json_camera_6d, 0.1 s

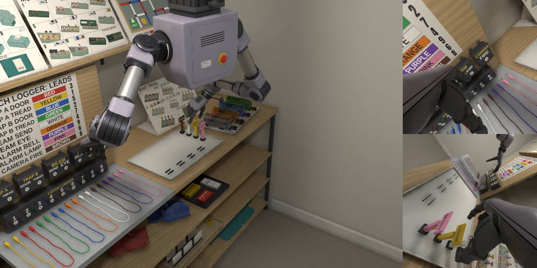R -38 -86 2080, -26 74 62, -68 32 -66, 51, tips 15 1 125, 24 90 126, 5 44 74, -11 40 66, -27 38 60. L -448 100 1606, 2 87 49, 69 34 -64, 96, tips 15 12 123, 26 -105 124, 5 -106 125, -16 -106 122, -40 -102 103. Base. Camera 1060, -2 -87 -49
{"right": {"position": [-0.038, -0.086, 2.080], "rotation": [0.691, 0.590, -0.418, -0.676, 0.321, -0.663], "gripper": 0.051, "thumb": [0.015, 0.001, 0.125], "index": [0.024, 0.090, 0.126], "middle": [0.005, 0.044, 0.074], "ring": [-0.011, 0.040, 0.066], "little": [-0.027, 0.038, 0.060]}, "left": {"position": [-0.448, 0.100, 1.606], "rotation": [0.728, -0.347, 0.591, 0.685, 0.340, -0.644], "gripper": 0.096, "thumb": [0.015, 0.012, 0.123], "index": [0.026, -0.105, 0.124], "middle": [0.005, -0.106, 0.125], "ring": [-0.016, -0.106, 0.122], "little": [-0.040, -0.102, 0.103]}, "base": [0.000, 0.000, 0.000]}

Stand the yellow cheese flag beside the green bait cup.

{"right": {"position": [-0.037, -0.074, 2.087], "rotation": [0.691, 0.589, -0.418, -0.676, 0.323, -0.662], "gripper": 0.038, "thumb": [0.015, 0.011, 0.125], "index": [0.023, 0.079, 0.126], "middle": [0.005, 0.044, 0.074], "ring": [-0.011, 0.040, 0.066], "little": [-0.027, 0.038, 0.060]}, "left": {"position": [-0.448, 0.100, 1.606], "rotation": [0.728, -0.347, 0.591, 0.685, 0.340, -0.644], "gripper": 0.096, "thumb": [0.015, 0.012, 0.123], "index": [0.026, -0.105, 0.124], "middle": [0.005, -0.106, 0.125], "ring": [-0.016, -0.106, 0.122], "little": [-0.040, -0.102, 0.103]}, "base": [0.000, 0.000, 0.000]}
